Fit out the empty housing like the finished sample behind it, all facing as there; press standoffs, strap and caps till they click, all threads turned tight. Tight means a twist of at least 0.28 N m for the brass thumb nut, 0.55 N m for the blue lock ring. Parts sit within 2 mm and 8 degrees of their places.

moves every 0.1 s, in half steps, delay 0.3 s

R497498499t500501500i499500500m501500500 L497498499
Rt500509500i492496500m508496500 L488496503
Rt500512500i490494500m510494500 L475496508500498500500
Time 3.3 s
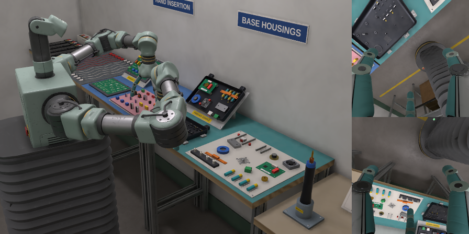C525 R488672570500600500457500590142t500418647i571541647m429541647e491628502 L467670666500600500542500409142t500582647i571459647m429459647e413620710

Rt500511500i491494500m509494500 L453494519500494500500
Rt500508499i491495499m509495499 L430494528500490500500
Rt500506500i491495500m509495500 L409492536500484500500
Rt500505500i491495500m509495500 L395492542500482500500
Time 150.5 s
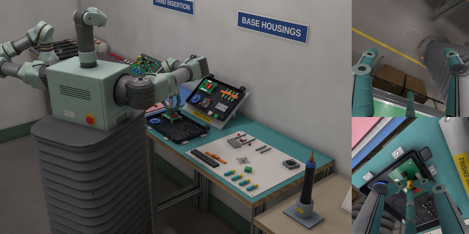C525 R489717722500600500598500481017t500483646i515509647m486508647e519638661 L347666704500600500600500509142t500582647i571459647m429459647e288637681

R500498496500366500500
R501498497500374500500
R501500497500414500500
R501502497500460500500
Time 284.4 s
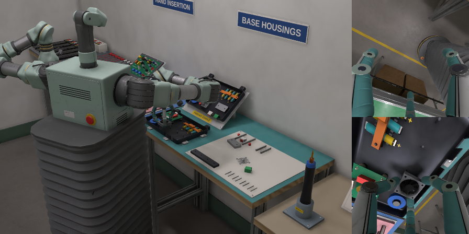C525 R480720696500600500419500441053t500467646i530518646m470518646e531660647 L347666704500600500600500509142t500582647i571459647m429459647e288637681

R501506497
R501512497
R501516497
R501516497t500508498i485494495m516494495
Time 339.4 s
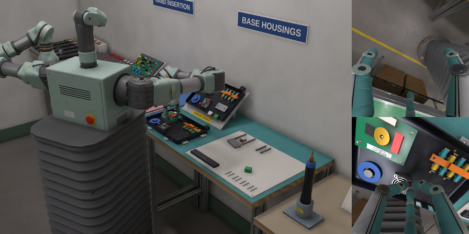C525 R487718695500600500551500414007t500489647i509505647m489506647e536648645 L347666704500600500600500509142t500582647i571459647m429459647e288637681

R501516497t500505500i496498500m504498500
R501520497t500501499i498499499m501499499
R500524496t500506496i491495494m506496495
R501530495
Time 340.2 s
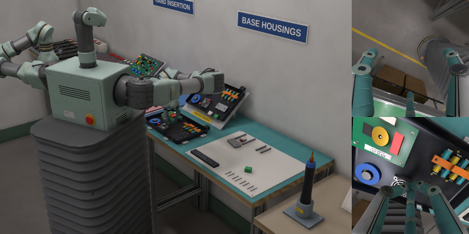C525 R487721696500600501551501414000t500494646i507505646m492505645e535649645 L347666703500600500600500509142t500582647i571459647m429459647e288637681

R501522495
R501510495
R501502495
R500494496
R500494496
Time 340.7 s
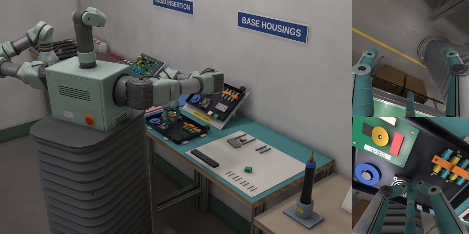C525 R487721696500600501551500414000t500494645i507505646m492505645e535649645 L347666704500600500600500509142t500582647i571459647m429459647e289637681

Rm507496497
R500496496
hold
hold
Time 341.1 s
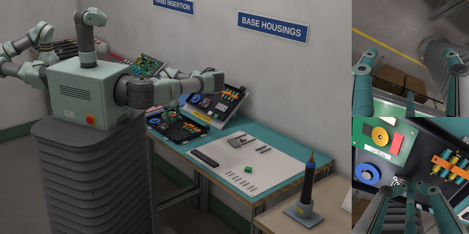C525 R487720695500600500551500414000t500493646i506504647m492505646e535649645 L347666704500600500600500509142t500582647i571459647m429459647e288637681

Rt500505498m506496497
Rt500501499i496497497m503498498
Rt500494500i504502499m497502500
Rt500489501i509505500m492504501
hold
Rm494503501
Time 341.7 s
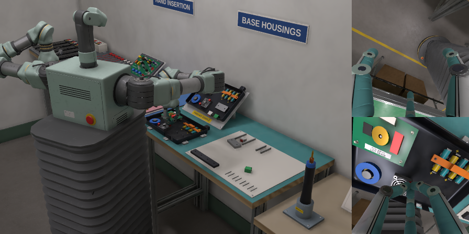C525 R487720695500600500551500414000t500493646i507504646m493504646e536649645 L347666704500600500600500509142t500582647i571459647m429459647e288637681

Rt500498500
hold
hold
R501492497
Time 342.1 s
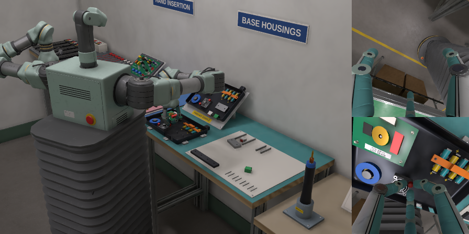C525 R487720695500600500551500414019t500482647i515509647m485509647e536649645 L347666704500600500600500509142t500582647i571459647m429459647e288637681

R501486497
R501486497
hold
hold
hold
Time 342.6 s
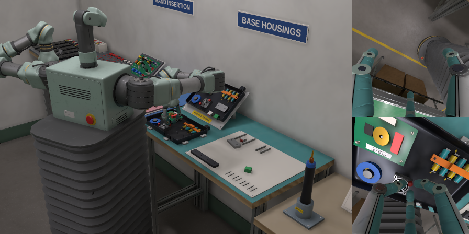C525 R487718695500600500551500414019t500482647i515509647m485509647e536648645 L347666704500600500600500509142t500582647i571459647m429459647e288637681

R505484497t500492500i507504500m493504500
R512474493t500486500i512507500m488507500
R533468480500502500500
R557474466
R584484454500504500500
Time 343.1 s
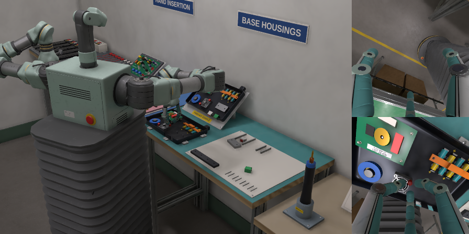C525 R488716695500600500551500414032t500475647i520512647m479512647e536646644 L347666704500600500600500509142t500582647i571459647m429459647e288637681

R599492447500506500500
R605496442500506500500
R607498441500506500500
R608498442500506500500
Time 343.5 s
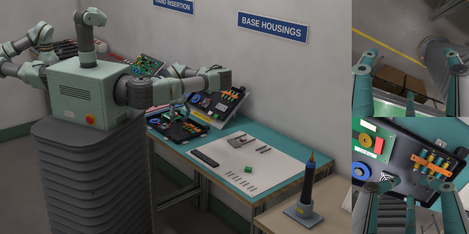C525 R502713688500600500549500413047t500468647i527516647m473516647e545643633 L347666704500600500600500509142t500582647i571459647m429459647e288637681

R606498443500506500500
R606496443500508500500
R608498442500508500500
R608498442499508498500
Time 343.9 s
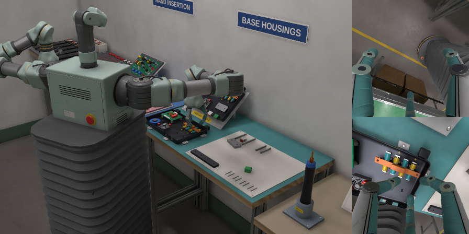C525 R524713676500600500545500411047t500468647i527516647m473516647e552641615 L347666704500600500600500509142t500582647i571459647m429459647e288637681

R608500442499506498500
R606500443499506498500
R601504444
R586520453502504499500
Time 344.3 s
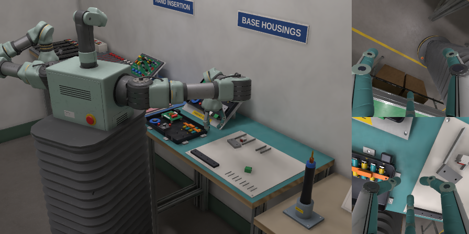C525 R542713667500600500541500409047t500468647i527516647m473516647e556640599 L347666704500600500600500509142t500582647i571459647m429459647e288637681

R566534463502504499500
R538540477
R517534490
R503520498
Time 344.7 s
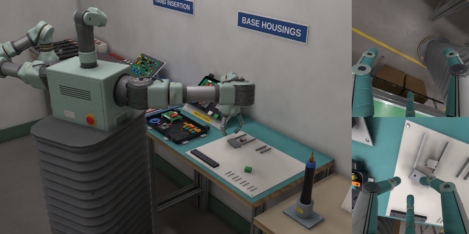C525 R558717658500600500539500408047t500468647i527516647m473516647e557641589 L347666704500600500600500509142t500582647i571459647m429459647e288637681

hold
R497500499
hold
hold
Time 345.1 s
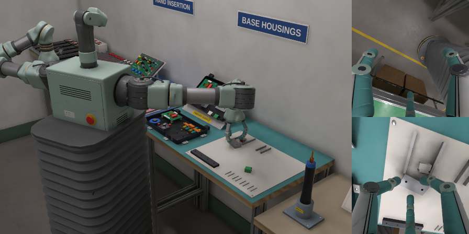C525 R561721657500600500538500408047t500468647i527516647m473516647e557643589 L347666704500600500600500509142t500582647i571459647m429459647e288637681

hold
hold
hold
R497496499
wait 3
R499508498
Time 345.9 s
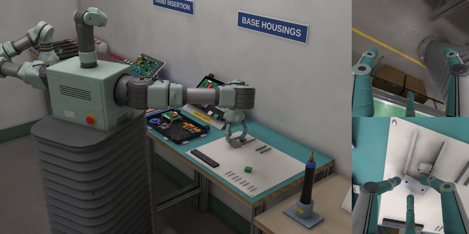C525 R560721657500600500538500408047t500468647i527516647m473516647e557643589 L347666704500600500600500509142t500582647i571459647m429459647e288637681

R499516498498502501500
R499522498
R499520498
R501514497
R501506497
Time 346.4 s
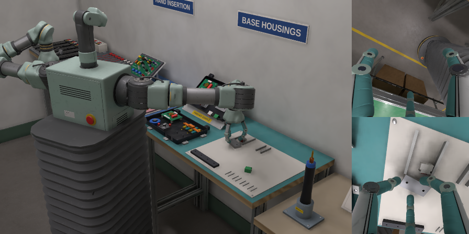C525 R560724657500600500538500407047t500468647i527516647m473516647e556644590 L347666704500600500600500509142t500582647i571459647m429459647e288637681

hold
hold
R499498498t500505500i496498500m505498500
hold
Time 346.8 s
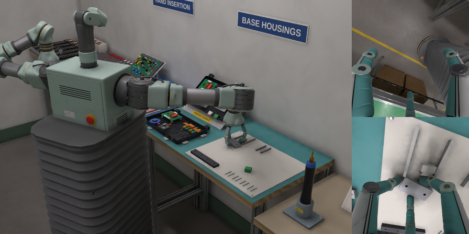C525 R560726657500600499537500407047t500468647i527516647m473516647e556645590 L347666704500600500600500509142t500582647i571459647m429459647e288637681

Rt500505500i496498500m505497500
Rt500501500i496497500m504497500
Rt500504498i495497498m504497498
Rt500511496i487493494m513493494
Rt500518493i480489490m520489490
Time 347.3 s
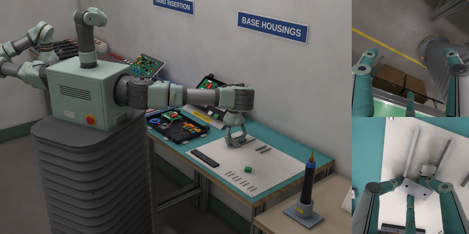C525 R560726657500600499537500407039t500472647i524514647m477514647e556645590 L347666704500600500600500509142t500582647i571459647m429459647e288637681

Rt500518493i479488489m521488489
R499490498m521488489
R499478498m521489489
R496460500502498499500i479490489
R488442503t500513494
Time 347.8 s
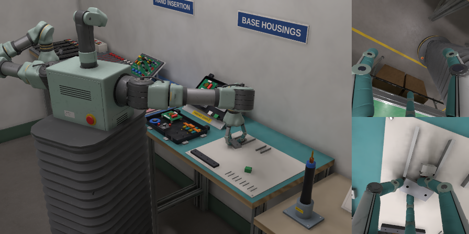C525 R560726657500600499537499407034t500476646i522512646m478512646e556645590 L347666704500600500600500509142t500582647i571459647m429459647e288637681

R463436513500494500500
R431444525498492501500
R402462538497490499500i478491490m522491489
R386480543497488499500
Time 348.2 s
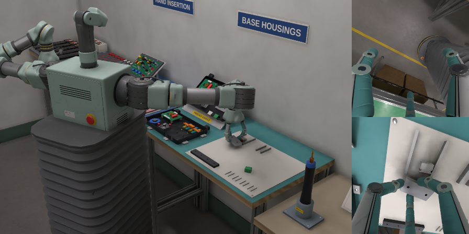C525 R558718658500600500539500408033t500477645i522512646m478512646e557642589 L347665704500600500600500509142t500582647i571459647m429459647e288637681

R381490546499486498500
R380496544499486498500
R379496543499488498500
R379496543498488501500
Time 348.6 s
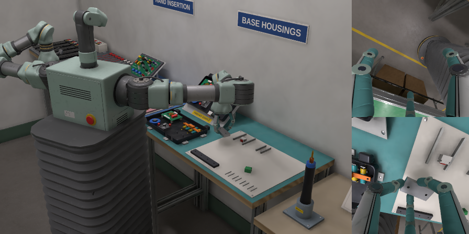C525 R541713664500600499545499411033t500478645i522512646m478512646e556640599 L347666704500600500600500509142t500582647i571459647m429459647e288637681

R380498544498488501500
R381500543498486501500t500512495i477491489m523491489
R391508540498488501500
R406524533498490501500
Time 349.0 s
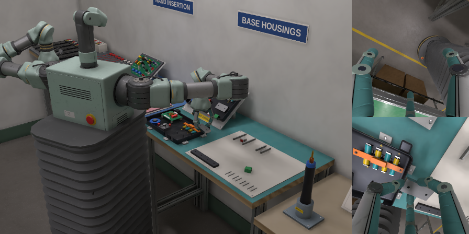C525 R519713673501600498552497415033t500478645i522512646m478512646e552642616 L347666704500600500600500509142t500582647i571459647m429459647e288637681

R434536523
R466538509500496500500
R489528502i476492488m523492488
hold
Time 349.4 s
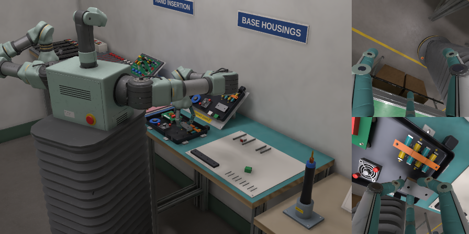C525 R498717681502600496558496419033t500478645i522512646m478512646e544646632 L347666704500600500600500509142t500582647i571459647m429459647e288637681

R501502497
hold
hold
Rt500510496i476492488m524492488
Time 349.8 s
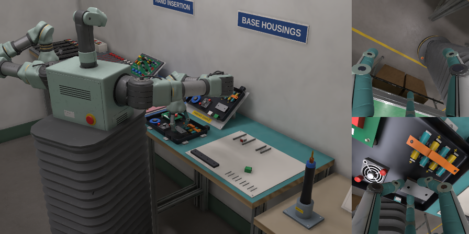C525 R496721682501600497559496419032t500478645i522513646m478513646e543649634 L347666704500600500600500509142t500582647i571459647m429459647e288637681

hold
R504496495
hold
hold
hold
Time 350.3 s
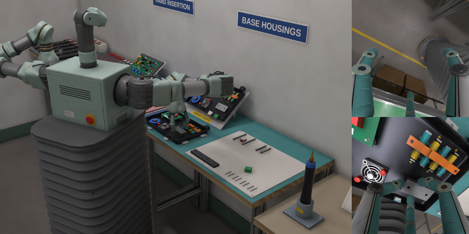C525 R496721682501600497559496419033t500478645i522513646m478513646e544649633 L347666704500600500600500509142t500582647i571459647m429459647e288637681

R501498497498502497500
R501500497497502495500
R501504497
R501510497
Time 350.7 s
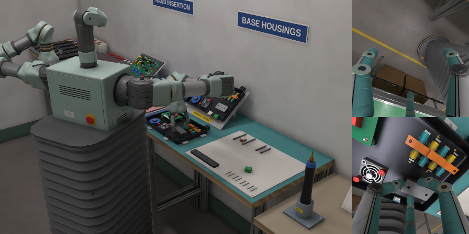C525 R497721681502600496559496419033t500478645i522513646m478513646e544649633 L347666704500600500600500509142t500582647i571459647m429459647e288637681

R501514497t500509496i475493488
R501516497
R501514497
R501512497
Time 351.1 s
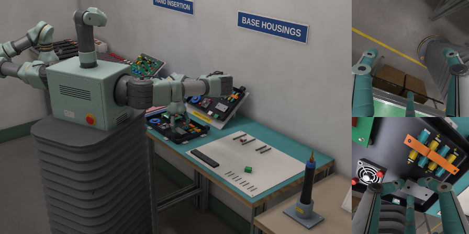C525 R497724681504600495558494419033t500478645i522513646m478513646e543650634 L347666704500600500600500509142t500582647i571459647m429459647e288637681

R499506498t500508497i476493489m524493489
R499502498
hold
hold
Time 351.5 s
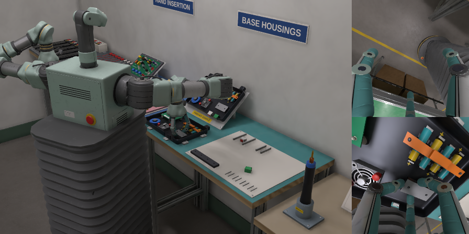C525 R497726681504600495558494419033t500478645i522513646m478513646e543651634 L347666704500600500600500509142t500582647i571459647m429459647e288637681

Rt500504499i487496495m513496495
Rt500499500i499500500m500499500
Rt500498500i501501500m499501500
Rt500497500i502501500m498501500
Rt500496500i502501500m497502500
Rt500496501i502501500
Rt500496501i502502500m497502500
Rt500496501
Rt500495501i501500500
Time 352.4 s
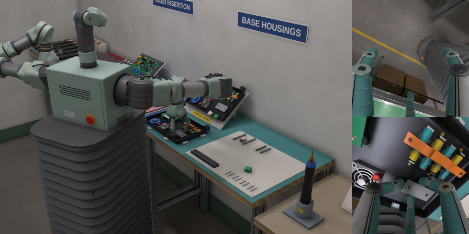C525 R497726681504600495558494419040t500475644i526515646m475515646e542651635 L347666704500600500600500509142t500582647i571459647m429459647e288637681

R501500497
R501498497i500499500m501500500
R501492497t500496501
R501484497
R501480497
R501482497t500499501m499500500
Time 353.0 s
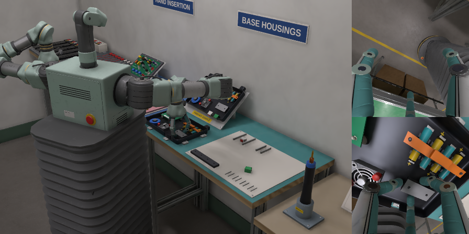C525 R497726681504600495558494419044t500472645i527516646m473516646e543651634 L347666704500600500600500509142t500582647i571459647m429459647e288637681

R501488497t500499501
Rt500499501i501500500
hold
Rt500499500
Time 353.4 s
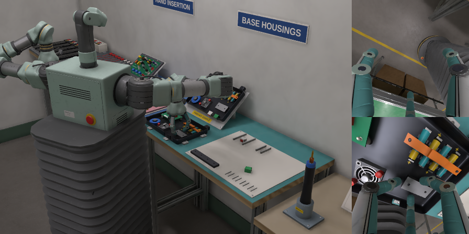C525 R497723681504600495558494419046t500469646i527516646m473516646e543649634 L347666704500600500600500509142t500582647i571459647m429459647e288637681

hold
R501490497t500505500i496498500m503497500
R502474496t500504500
R516456492503500501500t500504500i496498500m503498500
R541444487505498504500t500504500i496498500m504498500
R574450479508496505500t500503499i496498499m504498499
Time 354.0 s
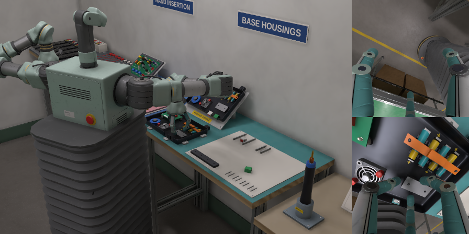C525 R497722681504600495558494419042t500472646i525514646m475514646e543648634 L347666704500600500600500509142t500582647i571459647m429459647e288637681

R603468469510496508500t500513495i484491493m516491493
R621486465510496508500t500503499i496498499m504498499
R627496463511496510500t500509497i489494495m511494495
R628498465511494510500t500494503i507504504m493504504
